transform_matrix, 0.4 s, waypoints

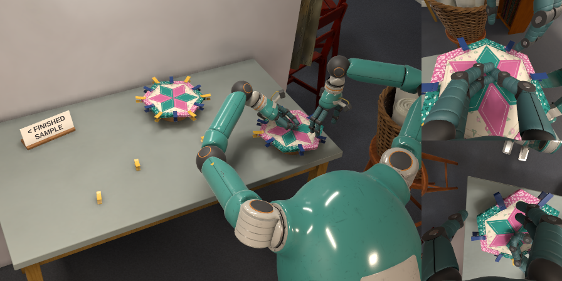R 455 -256 908, -5 5 -100, -25 97 6, 85, tips 0 -52 146, 12 50 147, -12 50 147. L 521 -174 886, -40 -72 -56, -90 42 11, 0, tips 0 7 144, 12 -3 146, -12 -1 143. Base. Camera -693 833 2182, 65 -36 -67, -45 -89 5
right matrix: -0.967 -0.250 -0.053 0.455 -0.253 0.966 0.052 -0.256 0.038 0.064 -0.997 0.908; gripper: 0.085; thumb: 0.000 -0.052 0.146; index: 0.012 0.050 0.147; middle: -0.012 0.050 0.147
left matrix: -0.157 -0.903 -0.399 0.521 -0.553 0.416 -0.722 -0.174 0.818 0.107 -0.565 0.886; gripper: 0.000; thumb: 0.000 0.007 0.144; index: 0.012 -0.003 0.146; middle: -0.012 -0.001 0.143
base: 0.000 0.000 0.000

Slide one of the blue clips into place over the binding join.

right matrix: -0.799 -0.598 -0.069 0.466 -0.602 0.795 0.075 -0.256 0.010 0.102 -0.995 0.907; thumb: 0.000 -0.053 0.146
left matrix: -0.153 -0.901 -0.405 0.520 -0.575 0.415 -0.705 -0.172 0.804 0.124 -0.582 0.871; thumb: 0.000 0.005 0.144; middle: -0.012 -0.005 0.146
